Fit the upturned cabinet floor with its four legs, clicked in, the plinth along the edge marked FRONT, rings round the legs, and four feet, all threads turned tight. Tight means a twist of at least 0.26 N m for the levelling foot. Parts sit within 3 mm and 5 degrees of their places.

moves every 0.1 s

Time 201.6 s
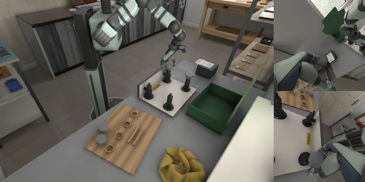C540 R553634469531595503405531493048t512509604i520570605m505570605r492534555e509543490 L562562533500600500413500550081t513510603i518411604m503411605r489410602e492522595

hold
hold
R499499500500501500500t500502500i500498500m500498500
R499499500500502500500t500505500i500495500m500495500
R499499500500503499500t500505500i500495500m500495500
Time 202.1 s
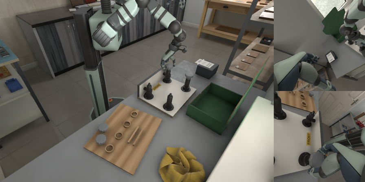C540 R554634469531595502405531495043t512511604i520567605m505567605r492534555e509543490 L562562532500600500413500550081t513510603i518411604m503411605r489410602e492522595

R499499500500504500500t501500500i500495500m500495500
R499499500500504500500t500499500i500495500m500495500
R498499500500503500500i500501500m500495500
R498499500500503500500m500495500
R499499500500505500500m500495500
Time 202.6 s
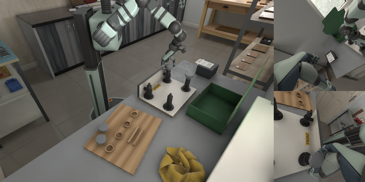C540 R553634469531595500405531501040t512510604i520565605m505560606r492534555e508542488 L562562532500600500413500550081t513510603i518411604m503411605r489410602e492522595

R499499500500514500500m500495500
R499499501500526500500t501505500i499498500m500498499
R500499501500540500500t501511499i499495500m500496498r500500499e498495465
R500499501499550500500t502517498i499493499m499493497r500500498
R500499501500555500500i499493499m499492497
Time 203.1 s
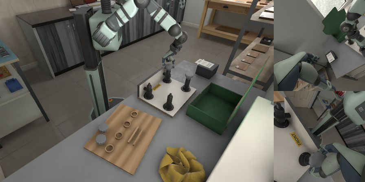C540 R554634469525595481425531558036t511512604i520563605m505560605r492534554e507540475 L562562532500600500413500550081t513510603i518411604m503411605r489410602e492522595

R500499501500555500500t503516498m499491497r500500498
R500499501500556500500t503516497r500500498
R500499501500556500500m500490497r500500498
R501499500500556500500i500493499r500500498
R501498500500555500500t502510499i500496500m500493498r500500498e487494481
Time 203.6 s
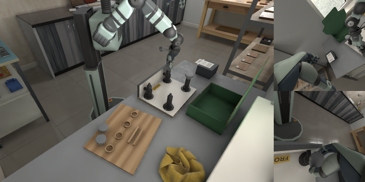C540 R553635469497595469512531594036t512513604i520563605m505560605r492534551e501536462 L562562532500600500413500550081t513510603i518411604m503411605r489410602e492522595

R500498500500555500500t502511499m500492498r500500498
R500499499500556500500t502510499r500501498
R500499499500556501500r500501498
R499499499500555501500r500501498
R499499499500555500500t501512498i499494499m499491497
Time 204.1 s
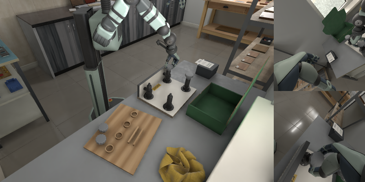C540 R553635468471595487586532539037t512513605i520564605m506560606r492535548e495532458 L562562532500600500413500550081t513510603i518411604m503411605r489410602e492522595

R499499499500555500500t501514498i499493499r500501499
R498499499500556500500t502516497m499490496
R498499499500555500500t501511499i500496500m500493498
R498499499500555500500
R498499499500555500500t501510499
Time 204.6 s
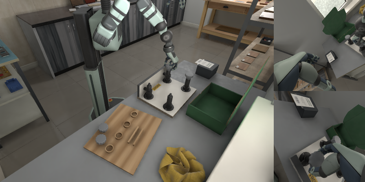C540 R553635469474595518578531446037t512513605i520564606m506560605r492536547e495530466 L562562532500600500413500550081t513510603i518411604m503411605r489410602e492522595

R498499500500555500500i499495499
R498499500500556500500
R498499500500556500500
R498499500500555500500
R498499500500556500500
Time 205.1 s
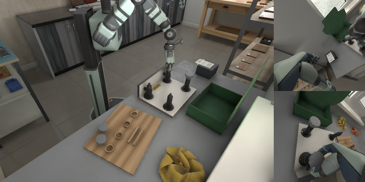C540 R553635469498595531504531405037t511512605i520563605m506560605r492536547e501534472 L562562532500600500413500550081t513510603i518411604m503411605r489410602e492522595

R498499500500556500500t502512498
R498499500500556500500
R498499501500555500500t503514498i500495499m499492497
R498499501500555500500t503516498i500494499m499491497
R498499501500554500500t503516497m499490497
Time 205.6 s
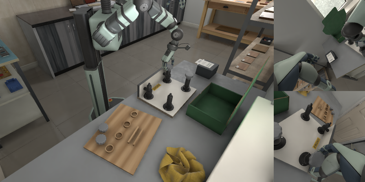C540 R553635469527595515416531455036t511513604i520563605m505560605r492536547e508542467 L562562532500600500413500550081t513510603i518411604m503411605r489410602e492522595

R499499501500546500500i499494499
R499499500500534500500
R499499500499519500500t504514498m500491497
Rt504516497m500490496
hold
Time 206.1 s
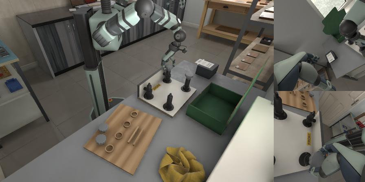C540 R554635469530595502405531494036t512513604i520563605m505560605r492536547e510547460 L562562532500600500413500550081t513510603i518411604m503411605r489410602e492522595

Rm500490497
Rt502512499i500495500m500492498
R499498499500498499500t501504500i500498500m500497500
R499498499500497499500t500499500i499500500m500501500
R499499499500493500500i500500499
R499499499500487500500t500499500i500500499
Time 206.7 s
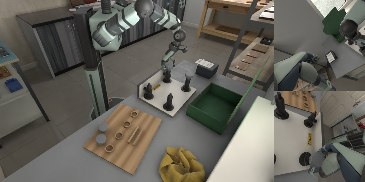C540 R554635469531595504406531489039t512511604i519565605m505561606r492536547e509546461 L562562532500600500413500550081t513510603i518411604m503411605r489410602e492522595

R499499499500475500500t500499500i500501500m500501500
R499499499500463500500t500497500i500503501m500503500
R499498500499451501500t500494500i500507501m500510500r500499502
R499498500497444503500t501496500m500510500r500499504
R500498500496442503500t501499500i500503500m500506500r500499504
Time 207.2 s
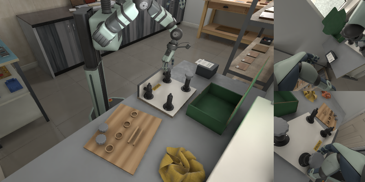C540 R553635469519596521436528428051t512506605i519571606m505570606r492535549e507540471 L562562532500600500413500550081t513510603i518411604m503411605r489410602e492522595

R500498500496441502500r500499505
R500498499495442501500r500499504
R500498499495442500500r500499504
R501497500495442499500
R501497501495441498500
